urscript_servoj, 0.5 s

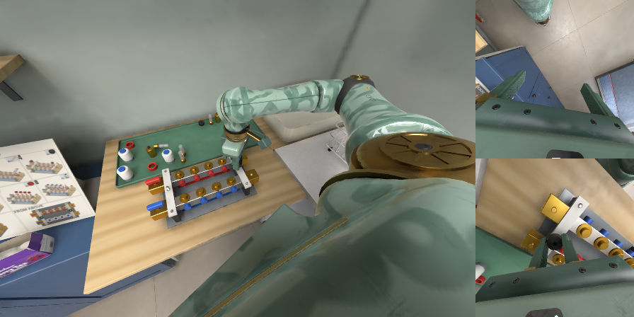R joints 72 65 -76 128 115 -111 69, 358 -276 990, -2 -1 -100, -48 88 0, 27. L joints 88 120 -68 137 -118 121 -172, 204 463 1123, 1 1 -100, -50 87 0, 110. Torso joints 378. Base. Head -42 50. Camera 109 -51 1410, 48 -43 -77, -67 -74 0
servoj([1.2622, 1.1377, -1.3276, 2.2296, 2.0138, -1.9448, 1.2092]) # right
rq_move(192) # right
servoj([1.5313, 2.0866, -1.1887, 2.3871, -2.0588, 2.1063, -3.0099]) # left
rq_move(0) # left
set_torso([0.378])
set_base([0.000, 0.000, 0.0000])
set_head([-0.7319, 0.8718])

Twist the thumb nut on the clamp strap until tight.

servoj([1.3636, 1.1474, -1.4453, 2.2334, 1.9947, -1.8838, 2.3423]) # right
rq_move(201) # right
servoj([1.5313, 2.0864, -1.1878, 2.3877, -2.0587, 2.1071, -3.0095]) # left
